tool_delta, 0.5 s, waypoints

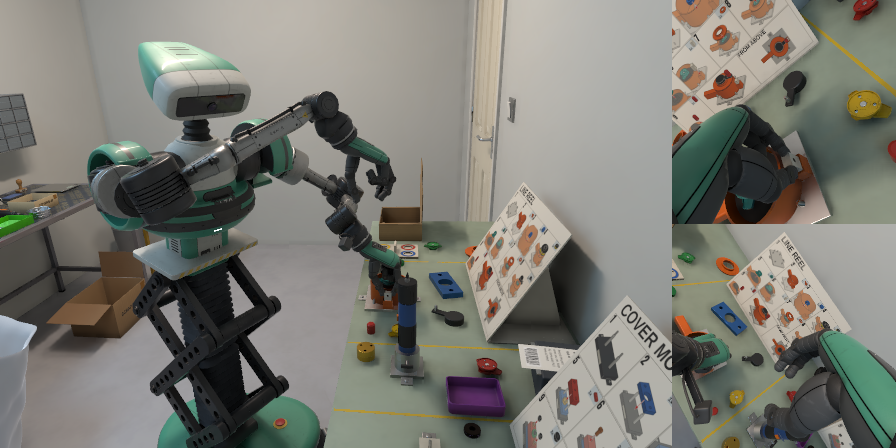R 56 278 957, 0 100 0, 94 0 35, 38, tips 15 20 124, 24 73 126, 6 74 125, -10 40 66, -21 39 60. L 103 567 1062, 3 100 0, -99 3 12, 2, tips 16 -37 123, 15 -63 125, 6 -45 63, -10 -43 56, -22 -42 51. Base. Camera 621, -2 33 94, 100 5 0

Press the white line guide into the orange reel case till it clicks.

R500500500499500500499t500501500i500500500m500500500r500500500l500500500 L500500510500500500498t507461478i510545472m500500500r500500500l500500500 B500500500
